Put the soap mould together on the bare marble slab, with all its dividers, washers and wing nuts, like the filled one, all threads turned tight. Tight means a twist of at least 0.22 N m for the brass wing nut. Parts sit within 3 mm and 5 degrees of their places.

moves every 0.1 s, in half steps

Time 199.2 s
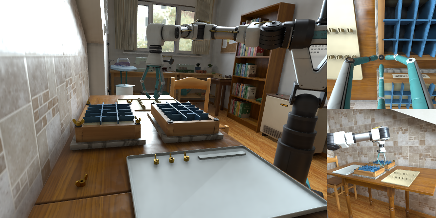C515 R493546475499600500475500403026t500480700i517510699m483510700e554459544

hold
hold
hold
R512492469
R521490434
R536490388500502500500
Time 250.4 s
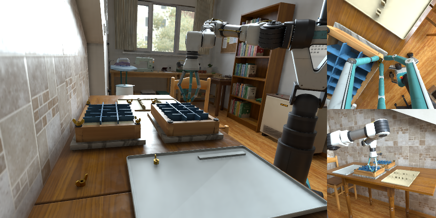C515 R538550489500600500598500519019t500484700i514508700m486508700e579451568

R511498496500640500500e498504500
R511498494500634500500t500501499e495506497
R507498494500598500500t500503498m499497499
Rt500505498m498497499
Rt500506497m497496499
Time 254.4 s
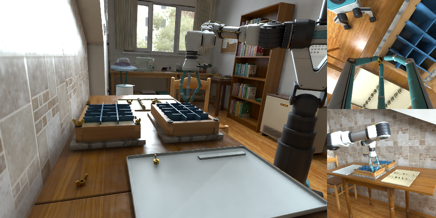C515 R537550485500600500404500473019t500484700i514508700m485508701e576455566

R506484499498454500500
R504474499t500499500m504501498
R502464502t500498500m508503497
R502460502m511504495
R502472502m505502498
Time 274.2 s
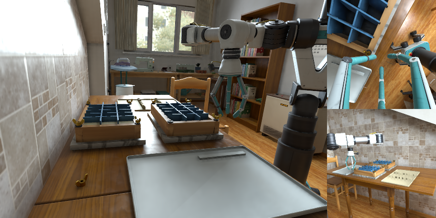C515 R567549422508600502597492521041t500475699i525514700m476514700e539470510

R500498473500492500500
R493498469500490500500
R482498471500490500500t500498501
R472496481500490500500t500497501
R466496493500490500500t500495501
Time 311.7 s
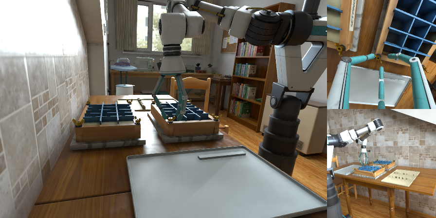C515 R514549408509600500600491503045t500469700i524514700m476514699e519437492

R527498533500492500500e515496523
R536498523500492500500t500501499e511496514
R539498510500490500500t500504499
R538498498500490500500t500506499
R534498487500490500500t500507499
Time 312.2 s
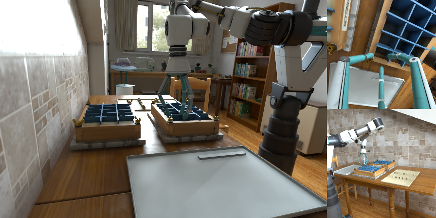C515 R520549413509600500599491510047t500466700i524514700m476514699e521436495

R528498476500490500500t500508498
R518498468500490500500t500509498
R507496464500490500500
R493498465500490500500t500505499
R483498467500490500500
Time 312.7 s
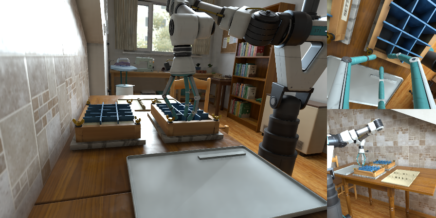C515 R522549408509600502598491516040t500476698i525514700m476514699e518438490

R471498478500490500500
R465498491498490500500t500498501
R464498505498490500500t500495502
R467498517498490500500t500493502e504504511
R473498528500490502500t500491502e510500518
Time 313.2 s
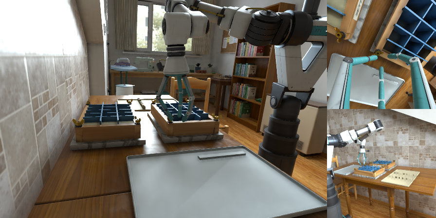C515 R516549406509600502597491523040t500478699i525514700m476514699e517439489

R481498537500490502500t500492502
R494498540500490502500t500493501
R506496538500492500500
R508490529t500498500
R503482516500498500500t500501500
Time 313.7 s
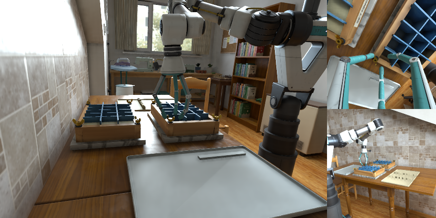C515 R514549412508600502595491529047t500467700i525514700m476514699e520437493

R493474497498500509500t500503500
R486470482495500517500t500505499
R488476480495500517500t500504499
hold
Rt500501500
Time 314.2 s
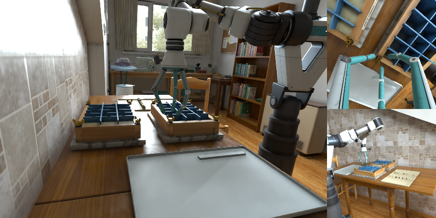C515 R511545410500600500596500529044t500471699i525514700m476514699e521435494

hold
hold
Rt500513500i489493500m511494500
hold
hold
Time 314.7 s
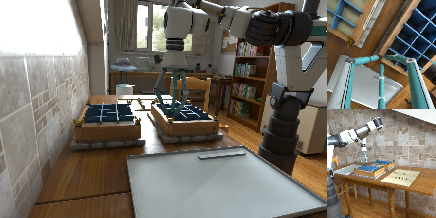C515 R511545410500600500596500529025t500482700i517509700m484509700e521435494

hold
hold
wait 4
R498500500500472500500
R496502501500444500500e494510499
R496506501500420500500
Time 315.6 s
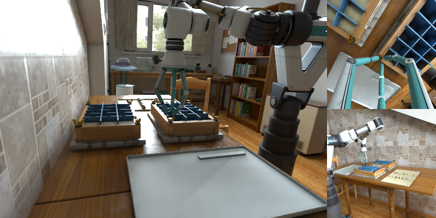C515 R511545410500600500592500540018t500485700i514508700m487508699e521435494

R496506501500416500500
R498512500500438500500
R500516500500464500500
R502522502
R502520502498504500500
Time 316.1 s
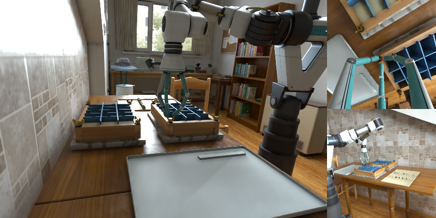C515 R510548410500600500569499572018t500485700i514508700m487508699e520436493

R505512503498544500500e495510497
R509504502500588502500e496510501
R511500502500620500500e498508500
R512498499500634500500e497504496
R511498496500640500500e497502496
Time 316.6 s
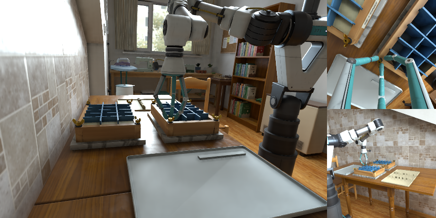C515 R511550410500600500594500534018t500484700i514508700m487508699e520437493

R509498496500634500500e495504495
R508498498500598500500t500504499m497497500
Rt500505498m496495500
Rt500507498m494494500
R502498502500506500500t500507498m494493500
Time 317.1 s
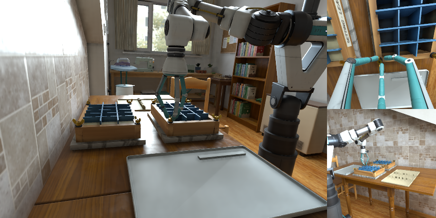C515 R512550409500600500593500464018t500484699i514508700m487508699e519438493

Rm495493501
hold
hold
R504498497500546500500
R505498495500590500500e494506493
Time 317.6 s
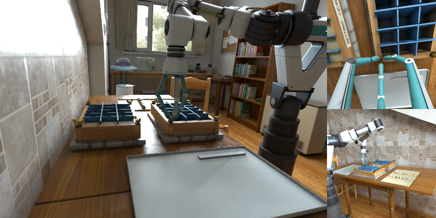C515 R512550409500600500592500460018t500486699i514508700m485507700e519437493

R506498491500626500500
R504498489500638500500e492510491
R502498489500642500500t500499500m501500499e490510490
R500498490500644500500e490510492
R498498492500644500500t500502500m498498498e492508491
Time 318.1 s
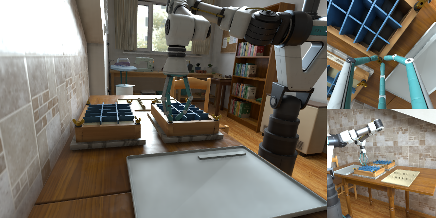C515 R513550407500600500523500403019t500481700i514508700m492511699e518439491

R499498494500644500500t500507499m492494499e494508491
R499498494500646500500t500511498m485490501
R499498496500638500500t500515497m480490503
R501498496498602500500e495506497
hold
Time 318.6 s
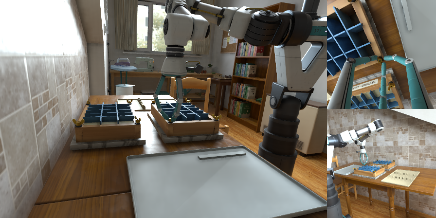C515 R511550406499600501435500424020t500481701i514508700m494513698e517439490

Rt500507497m487490503
R505498497t500510495m482489504
Rt500513494m479491505
Rt500518493m475493505
R508498498498486498500t500522493m471495505
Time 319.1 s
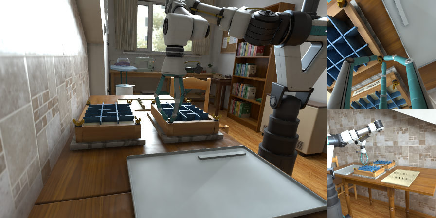C515 R511550406499600501428500430020t500480700i514508700m495513699e517440490

R510498498500454498500t500523493m468497505
R510496498500432498500
R508494498500428498500
R505488497498444498500e501504504
R503478495t500497501m513492496
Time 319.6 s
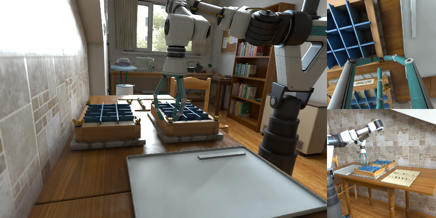C515 R512550407500600501459501409029t500489698i514508700m465510704e518438490

R503468493t500492503m522497496
R503462493t500488504
R506468499500498500500t500491503m520498495
R504478501t500500501m518497494
Rt500506498m506499498
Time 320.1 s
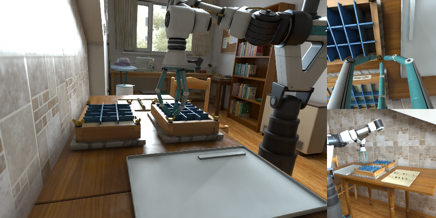C515 R512545406500600500465499406021t500476702i514508700m491507698e519438492

Rt500507498m495500502
Rt500504498m490501503
Rt500502499m493501502
R502492502t500499499i501501500m495502501
R500458500t500493500i506504500m492504501
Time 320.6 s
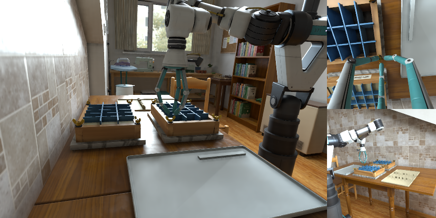C515 R512544406500600500465500406018t500484699i514508700m487508699e519438493

R498420498t500487500i511507500m488506500e512496518
R493380497t500484500i514508500m485508500e517494521
R491364496t500483500i515509500m485509500e514494518
R489368494t500483500i516509500m485509500e510492508
R489388494t500483500i516509500m485509500e504494499
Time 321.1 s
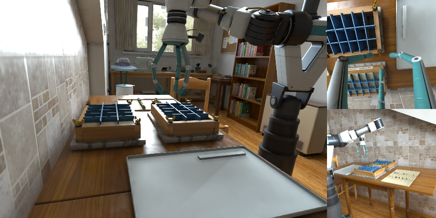C515 R510523405499600499465499406065t500460700i533519700m467519700e522436496

R493426495t500483500i516509500m484509500
R497460496t500485500i514508500m486508500
hold
hold
hold
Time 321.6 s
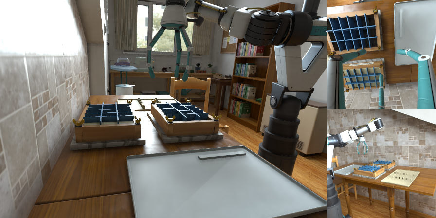C515 R509514405500600500465500406106t500440700i552530700m449529700e522436496

R502498502
hold
hold
hold
hold
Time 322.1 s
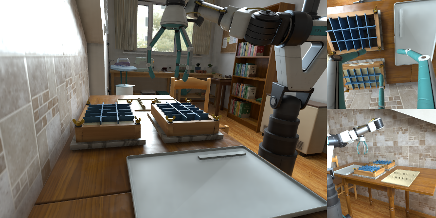C515 R509514405500600500465500406107t500440700i552530700m448530700e522436496

hold
hold
hold
hold
hold
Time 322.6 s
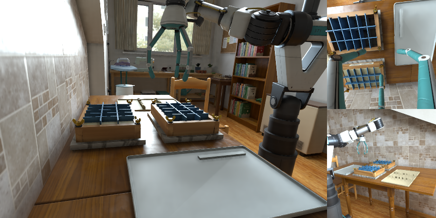C515 R509514405500600500465500406107t500440700i552530700m448530700e522436496

done
